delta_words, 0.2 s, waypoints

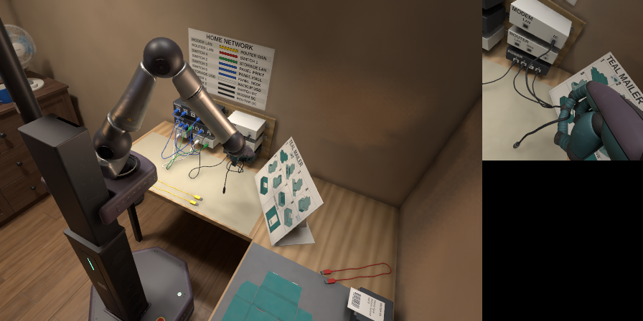R 53 755 873, -11 99 8, 59 0 81, 0, tips 17 38 106, 20 48 107, 7 45 63, -10 43 56, -22 42 51. Base. Camera 997, 6 64 76, 100 -9 0

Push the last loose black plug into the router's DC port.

R right 0t501505498i500494496m500500501r500500500l501499500
